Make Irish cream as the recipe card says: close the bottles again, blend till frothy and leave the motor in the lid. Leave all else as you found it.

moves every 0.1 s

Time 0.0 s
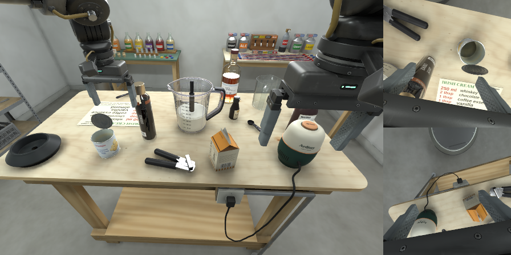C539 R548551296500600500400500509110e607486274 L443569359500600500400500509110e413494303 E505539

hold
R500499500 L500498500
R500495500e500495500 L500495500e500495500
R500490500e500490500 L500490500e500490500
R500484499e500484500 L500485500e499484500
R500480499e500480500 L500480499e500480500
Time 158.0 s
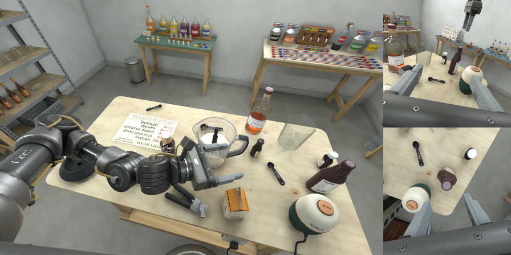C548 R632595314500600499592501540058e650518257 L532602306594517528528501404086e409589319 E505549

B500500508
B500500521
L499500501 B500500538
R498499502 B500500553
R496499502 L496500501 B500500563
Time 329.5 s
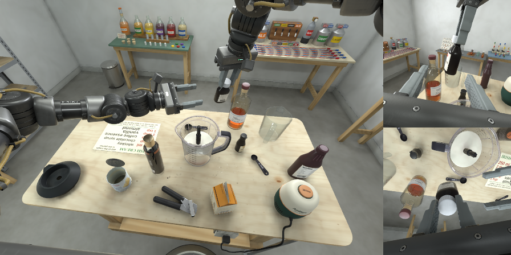C549 R529583369490598516405496468030e575508309 L509594370596504528527519406068e392569318 E505549

R474494501
R489495500
hold
hold
hold
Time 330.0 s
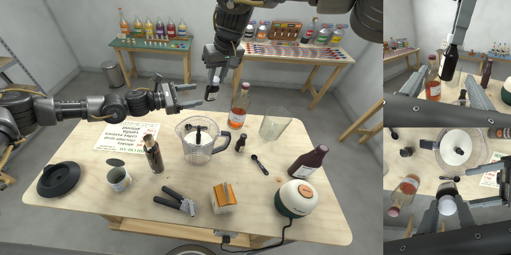C548 R522581370490598517405496468030e569508310 L509594370596504528527519406068e392569318 E505549

R500499500500501500500
hold
hold
hold
L505500501
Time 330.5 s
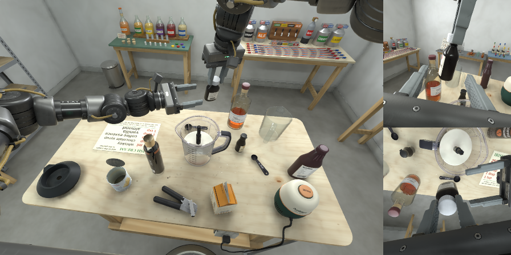C548 R522581370490598517405496469030e569508310 L509594370596504528527519406068e392569318 E505549

L511500502500499500500
L520501505500497500500
L527501507501496500500
L530501508501496499500
L527501507500497499500
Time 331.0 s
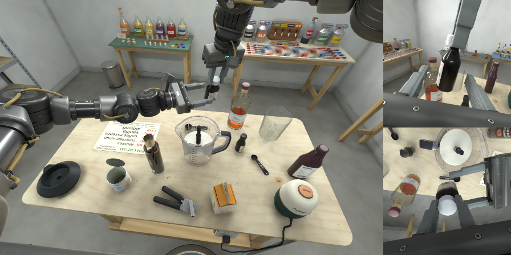C548 R522581370490598517405496469030e569508309 L519594372595504532531519407068e401571322 E505549

L523502507
L518500506500499500500e518499507
L512500504
L507499502
L503500501
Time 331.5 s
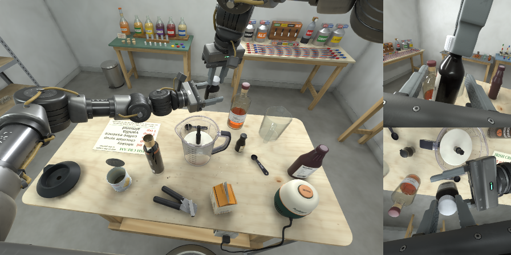C548 R522581370490598517405496469030e569508309 L528594375594503534533519408068e409572325 E505549

hold
hold
L500500500500500500492
hold
hold
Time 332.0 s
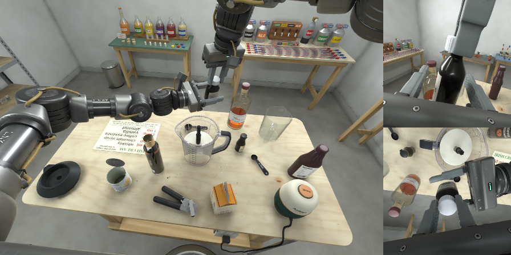C548 R522581370490598517405496469030e569508309 L528594375594503534533519408060e409572325 E505549

L500500499500500500492
hold
L500500499500500500492
hold
L500500500500500500492
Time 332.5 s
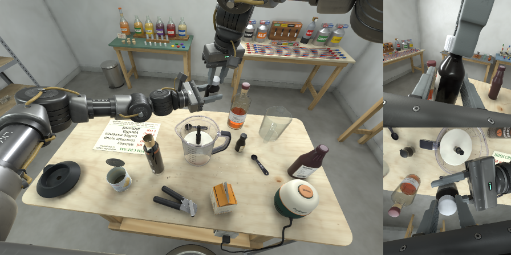C548 R522581370490598517405496469030e569508310 L528594375594503534533519408044e409572325 E505549

hold
L500499500500500500492
hold
L500499500
hold
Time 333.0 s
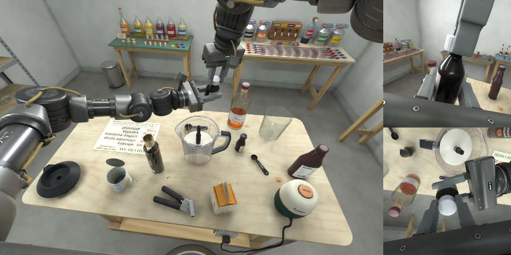C548 R522581370490598517405496469030e569508309 L528594375594503534533519407034e409572325 E505549

L500500500500500500492
hold
hold
hold
hold
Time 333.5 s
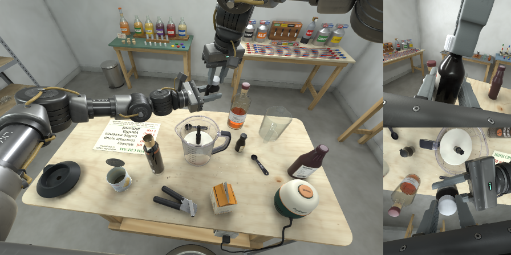C548 R522581370490598517405496469030e569508309 L528594375594503534533519407034e409572325 E505549

L501499500
hold
hold
hold
R500500499500493499500
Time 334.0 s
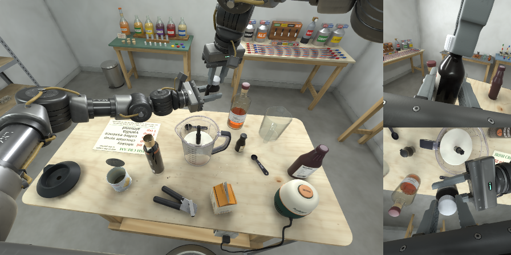C548 R522581370490598517405496469030e569508309 L528594375594503534533519407034e409572325 E505549

R500500499501485498500
R499500499503471495500
R499500499504458493500
R499500499504450492500e495488493
R499500499505447491500 L501500499
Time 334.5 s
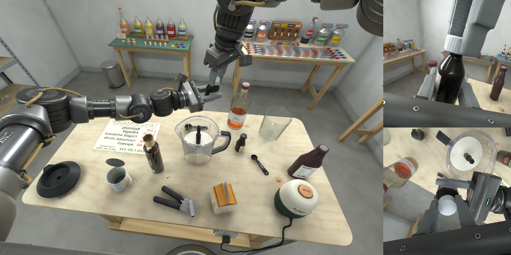C548 R523581370490598517433506426030e568505308 L528594375594503535534519408034e409572325 E505549

R499500498505447491500
R499500498505448491500
R499499498504448492500
R499500498504448492500e497495497
R498500498504448491500e498498499
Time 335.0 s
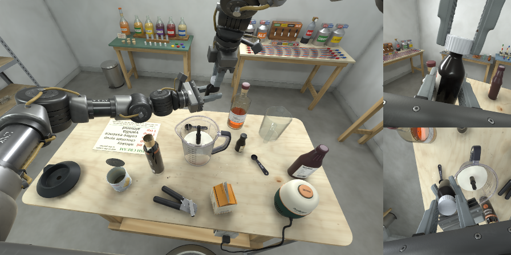C548 R523581370490598517519519404030e566500305 L528594375594503534533519407034e409572325 E505549

R498500498504448491500e499501501
R498500498504447491500e500501501
R499500498504447492500
R499500497504447491500e499499499
R499500497504448491500e499501500
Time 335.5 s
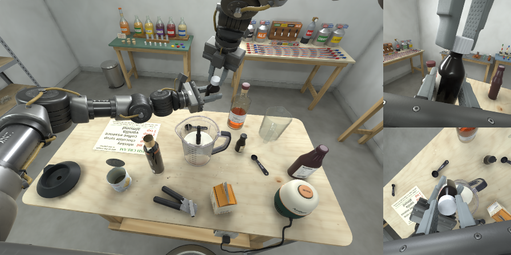C549 R523581370490598518590516459030e566499304 L528595375594503534533519407034e409572325 E505549

R499500497504449491500e500501500
R499500498504448491500e500500500
R500500497504448491500e500500500
R500501497504448491500e500501501
R500500497504448491500e499500500
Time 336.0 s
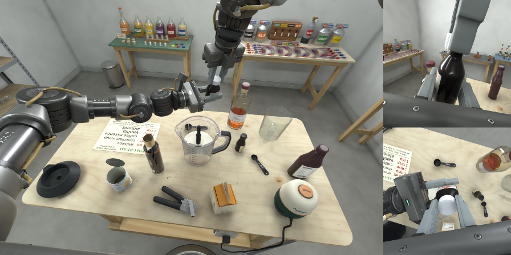C549 R522580370490598518588501547030e566499304 L529594375594503534532520407034e409572325 E505549

R500500498504448491500e498500500
R500500498504449491500e499501501
R501500498504449491500
R501500498504450491500e499499500
R501500498504453491500e500502501
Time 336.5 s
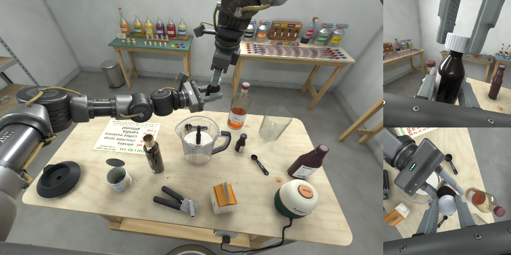C548 R522580370490598517518485597030e565499304 L529594375594504534533520407034e409572325 E505549

R501500498503465493500
R501501499502477496500
R501500499501489498500
R501500499500496499500
hold
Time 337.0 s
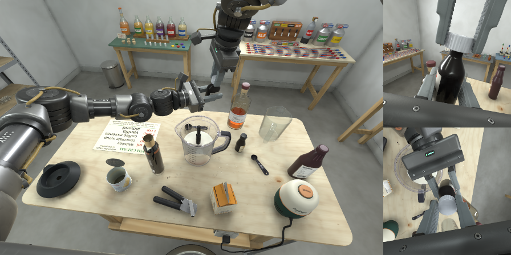C548 R522580370490598517480481596030e565499304 L529594375594504534533520408034e409572325 E505549

hold
R501500499501489497500e500501501
R501500499502478496500
R501498498502478496500
R501495498501485497500
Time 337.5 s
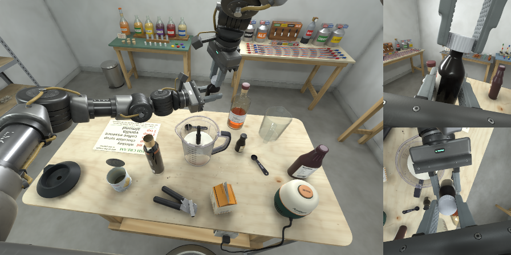C549 R522580369490598517458480589030e565498304 L529595375594504534533520407034e409572325 E505549

R501495498500492498500
hold
hold
hold
hold
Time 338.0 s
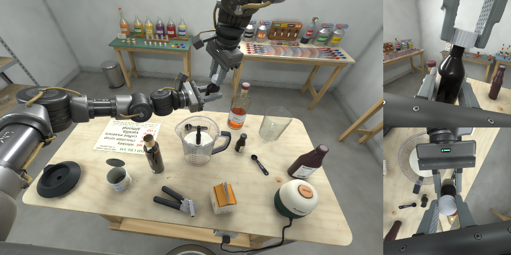C548 R522579369490598516451481585030e565497303 L528595375594504534533519408034e409572325 E505549

R501500500
hold
R502500500
hold
hold
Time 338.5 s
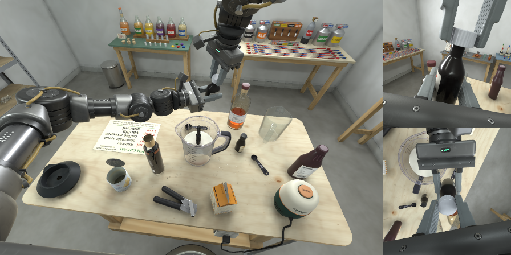C548 R523579369490598516452481585030e565498303 L529595375594504534533519408034e410572325 E505549

hold
R501495498
R502490497
R502482496
R502478496
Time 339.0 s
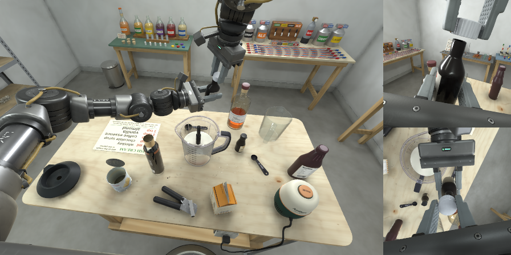C549 R523576368490598516452481585030e565495302 L528595375594504534533519408034e409572325 E505549

R502479496
R502485497
R501492498
hold
hold
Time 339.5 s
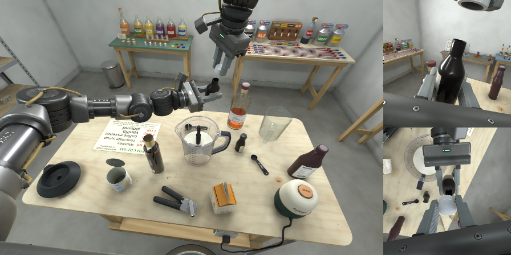C548 R524569367490598516452481585030e565492299 L528595375594503534533519408034e409572325 E505549

hold
hold
hold
R499499499
hold
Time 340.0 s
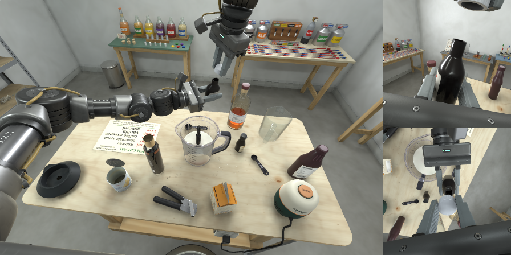C548 R524569367490598516452481585030e565492299 L528595375594503534533519407034e409572325 E505549

R499500500
hold
hold
R503500493500503500500
R505497484499506500500
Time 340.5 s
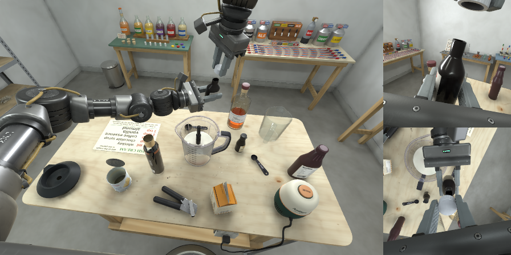C549 R524569366491598516453481586030e566492299 L528595375594503534533519407034e409572325 E505549

R507483472497509499500
R508468462495512499500
R509465451495516499500
R513474446494517498500
R520499448494517498500
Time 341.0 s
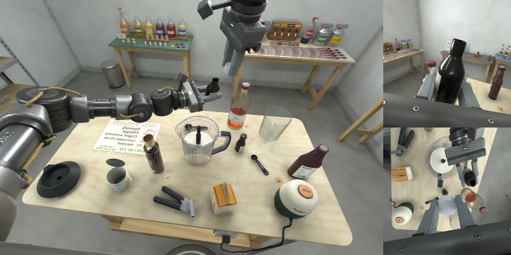C548 R528558347495599512473488596030e574481289 L528595375594503534533519407034e409572325 E505549

R525526455494515499500
R526547466495512499500
R525556477496509499500
R521560484497508500500
R519561486497506500500
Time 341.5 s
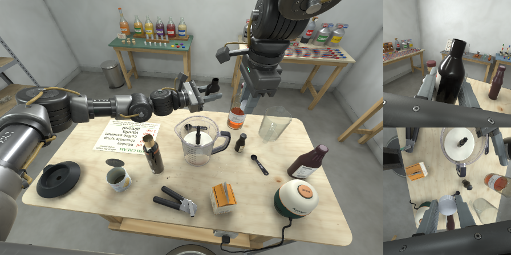C549 R540579331499600505493495600030e590488292 L528595375594504534533519407034e409572325 E505549

R517560488498505500500
R517561490499504499500
R517562494499504499500
R517563496499504500500
R516562497499504500500
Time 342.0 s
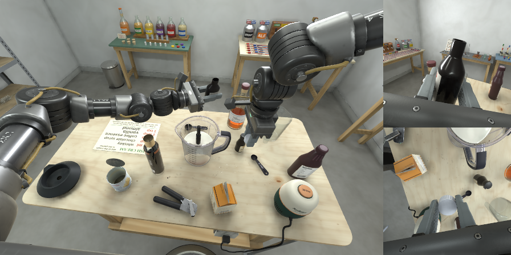C548 R549611327500600502501498600030e598508304 L528595375594504534533519408034e409572325 E505549

R515563498499503500500e511552519
R514563499499503500500e510556517
R514563500e512559513
R513563501500502500500e512561509
R511561502500503500500e511564505
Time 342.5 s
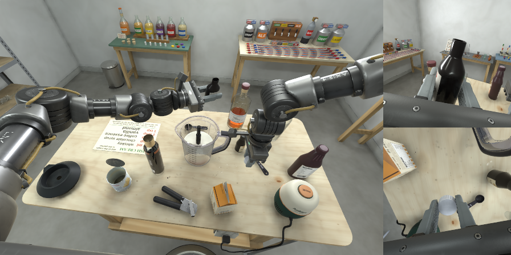C548 R556643326500600500506500600030e603536312 L528594375594503534533519408034e409572325 E505549

R508556503e506556503 Le500500500
R505548502500502499500e500544502 Le501500500
R502540501e496534501
R500533500e498531499
R500525500e502525497
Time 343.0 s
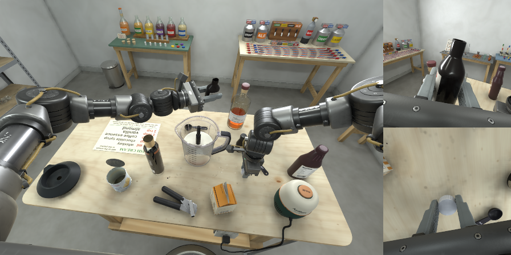C548 R559667327501600499509501600030e604559313 L528595375594503534533519407034e409572325 E505549

R500517499e502519497
R500510500
R500506500500500500526
hold
hold
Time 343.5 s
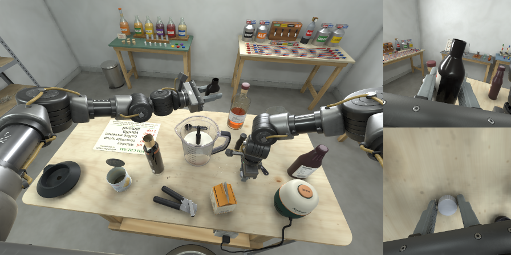C548 R559673327501600499509501600044e604565312 L528595375594503534533519408034e409572325 E505549

hold
hold
hold
hold
R500494500
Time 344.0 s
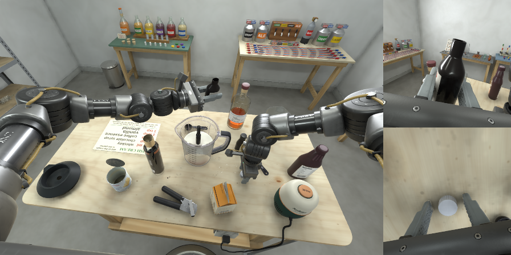C548 R559673327500600500509500600056e604565312 L528595375594503534533519407034e409572325 E505549

R500486500
R500472501500502501500
R503461501501506501496
R514458505504520504500
R525463508506534506494
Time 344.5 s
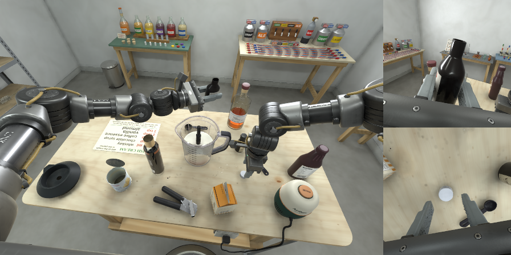C549 R561658328498600502521498598052e611555310 L528595375594503534533519407034e410572325 E505549

R531472514507543508500
R531479519507545509500
R529486524507542510500e533496476
R527491526506537509500e527500479
R521495521504528507500e519504484
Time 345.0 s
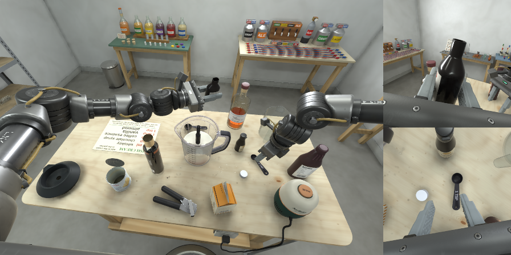C548 R575648338490598519581497558047e629552297 L528594375594504534533519407034e409572325 E505549

R513499512503518505500e511503490
R506501505502509503500e505502495 Le501501500
Re502500498
R500499500500500500500
hold
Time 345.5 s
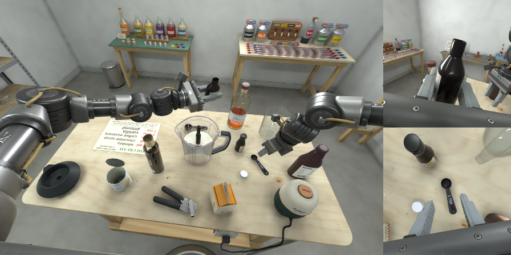C548 R579648342489597523590500543047e632553294 L528594375594503534533519407034e409572325 E505549

hold
hold
R500506499
R501514498
R502525496500501500500
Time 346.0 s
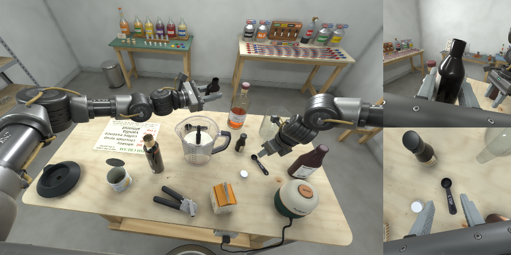C548 R579650341489597523590500544047e632554295 L528594375594503534533519407034e409572325 E505549

R503533494
R503537493
R503536494
R502529495
R502521496
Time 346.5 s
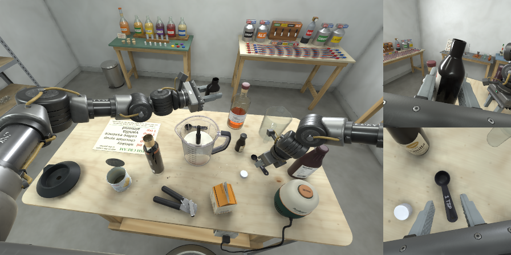C549 R581667338489597523590500543047e631566294 L528594375594504534533519407034e409572325 E505549

R501513497
R501509497
hold
hold
hold
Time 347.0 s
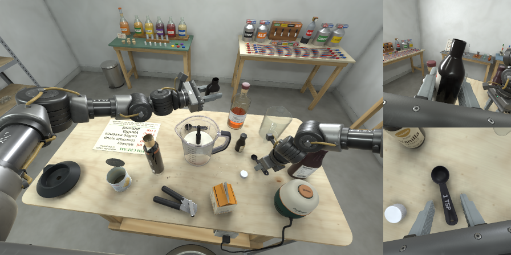C548 R581671338489597523590500543047e631568293 L528594375594503534533519407034e409572325 E505549

R500500500500500500496
hold
hold
R500499500500500500496
hold
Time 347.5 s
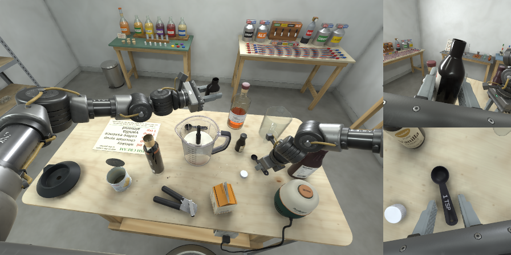C548 R581671338489597523590500543039e631568293 L528594375594503534533519407034e409572325 E505549

R500500500500500500496
hold
R499500500500500500496
hold
R500499499500500500496
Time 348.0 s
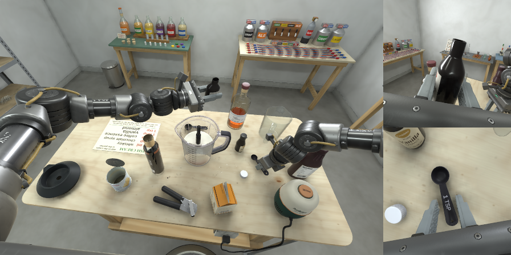C548 R581671338489597523590500543031e631568293 L528594375594503534533519407034e409572325 E505549

R500500499
R500500500500500500496
hold
R500500500500500500496
hold
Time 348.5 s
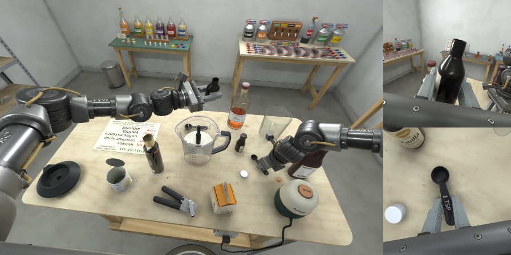C548 R581671338489597523590500543019e631568293 L528594375594503534533519407034e409572325 E505549

R500500499500500500496
hold
R500499500500500500496
hold
hold
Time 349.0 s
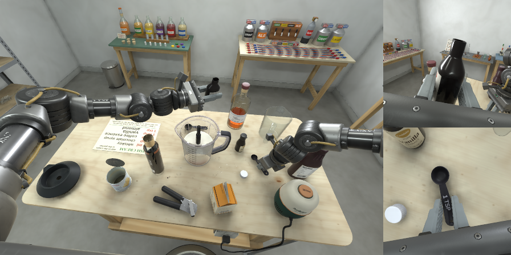C548 R581671338489597523590500543017e631568293 L528594375594503534533519407034e409572325 E505549

hold
hold
R500495499 L498500493497502500500
R500489499 L496501485492505500500
R500478500 L493502472483510499500
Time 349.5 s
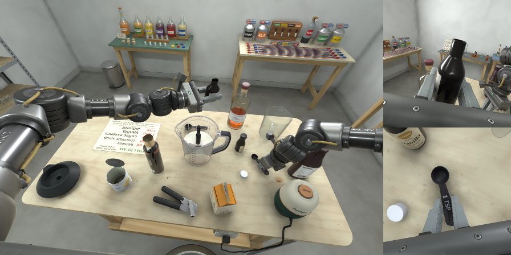C549 R581669337489597523590500543017e632567293 L528595372595505531530514406034e407572324 E505549

R499467501 L490503462476515498500
R496455502 L487503454471518498500e481492494
R492448503 L485502451469520499500
R486445505e495463508 L484500451468520499500
R479447507499499500500e488463512 L483500453468520498500e492501496
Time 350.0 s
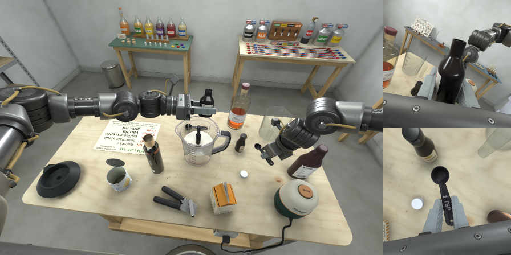C548 R578647339489597523590500543017e633554294 L521596351599510498501467406034e398569322 E505549

R470448509500498500500 L484499456469519498500e490509493
R464452509500498500500 L486499462472518498500e493514493
R459457508500497499500 L489499471479513499500e496513495
R455460507499496500500 L493499481487509499500
R452464505499495500500 L496499490494504500500
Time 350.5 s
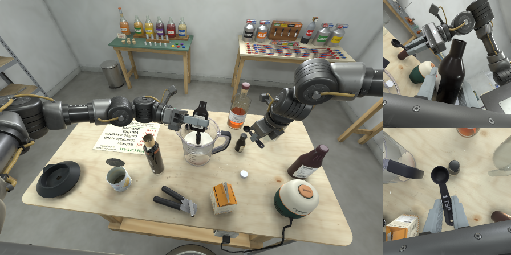C548 R560623343488597523588500547017e621537303 L515595334595501470479432430034e395574319 E505549

R450466504500494500500 L499500496
R447470503500493500500
R445474502500491500500
R447478501500490500500e457482513
R451480500500489500500e461483510
